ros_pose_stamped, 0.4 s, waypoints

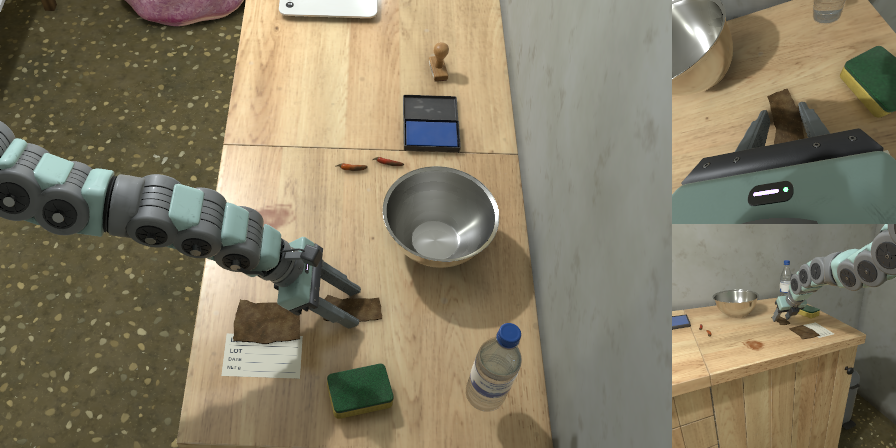R 164 -663 18, 10 -67 -73, -99 -14 0, 51. Base. Camera -468 -766 1187, 56 11 -82, 21 -98 1
pose: {position: {x: 0.1643, y: -0.6630, z: 0.0176}, orientation: {x: 0.704, y: -0.609, z: 0.276, w: 0.239}}
gripper: {position: 0.0511}
base: {forward: 0.0000, left: 0.0000, turn_left: 0.000}

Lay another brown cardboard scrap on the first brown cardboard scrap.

pose: {position: {x: 0.1655, y: -0.6542, z: 0.0413}, orientation: {x: 0.704, y: -0.609, z: 0.275, w: 0.239}}
gripper: {position: 0.0431}
base: {forward: 0.0001, left: 0.0001, turn_left: 0.000}
